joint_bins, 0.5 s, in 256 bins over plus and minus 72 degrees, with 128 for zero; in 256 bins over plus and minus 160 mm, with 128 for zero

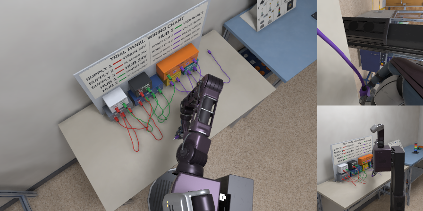R joints 45 100 -120 103 -14 56 -44, 127 -326 101, 54 54 -65, -70 71 0, 3, tips 12 28 104, 13 49 105, 5 38 52, -8 35 47, -18 35 43. Torso joints 800. Base. Camera 153 3 1322, 9 -37 -92, -98 -22 -1

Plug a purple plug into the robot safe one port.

128 128 127 126 129 129 127 0 128 128 128 128 128 128 128 128 128 128 128 128 128 128 128 128 115 102 123
